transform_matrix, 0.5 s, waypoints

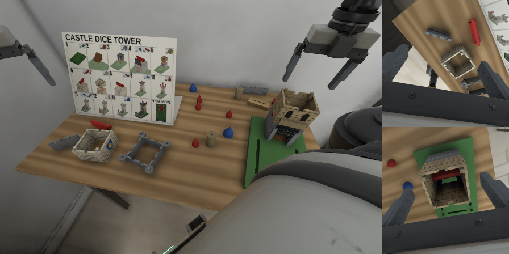R 216 -511 214, 0 1 -100, -81 -59 0, 104. L 599 131 220, 0 0 -100, 0 -100 0, 110. Base. Head -34 49. Camera 104 -44 424, 55 -37 -75, -56 -83 0
right matrix: 0.591 -0.807 -0.002 0.216 -0.807 -0.591 0.006 -0.511 -0.006 -0.002 -1.000 0.214; gripper: 0.104
left matrix: 1.000 0.001 0.001 0.599 0.001 -1.000 0.000 0.131 0.001 0.000 -1.000 0.220; gripper: 0.110
base: 0.000 0.000 0.000
head: -0.598 0.849

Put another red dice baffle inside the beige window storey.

right matrix: 0.754 -0.657 0.002 0.269 -0.657 -0.754 0.004 -0.603 -0.001 -0.004 -1.000 0.129; gripper: 0.036
left matrix: 1.000 0.001 0.000 0.599 0.001 -1.000 0.000 0.131 0.000 0.000 -1.000 0.220
